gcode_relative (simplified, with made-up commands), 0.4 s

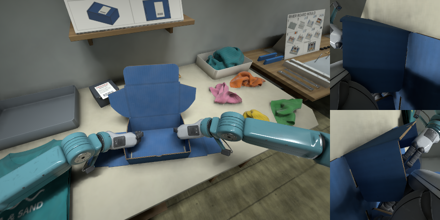R 498 -76 832, 61 7 -79, -12 99 0, 0, tips 15 39 124, 20 50 125, 4 51 125. L 483 140 822, 72 1 -70, -3 100 -2, 26, tips 15 -26 124, 21 -68 125, 4 -67 125. Base. Head 0 47. Camera 161 0 1328, 68 0 -73, 0 -100 0

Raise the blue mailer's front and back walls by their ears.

T1 G91 G1 X-3.9 Y1.2 Z-9.6 A0.1 B-3.8 C0.2 S0.0
T2 G91 G1 X9.8 Y1.5 Z-1.7 A0.4 B-2.2 C-0.1 S26.0
